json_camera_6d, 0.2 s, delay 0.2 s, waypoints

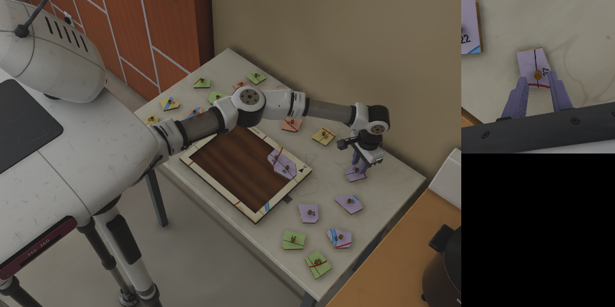R 406 38 1428, 1 59 81, -41 -73 54, 30. Base. Camera 1223, -1 -59 -81
{"arm": {"position": [0.406, 0.038, 1.428], "rotation": [-0.910, 0.339, -0.239, -0.414, -0.734, 0.538], "gripper": 0.030}, "base": [0.000, 0.000, 0.000]}

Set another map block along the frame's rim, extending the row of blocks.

{"arm": {"position": [0.405, 0.049, 1.442], "rotation": [-0.910, 0.341, -0.235, -0.414, -0.735, 0.537], "gripper": 0.000}, "base": [0.000, 0.000, 0.000]}
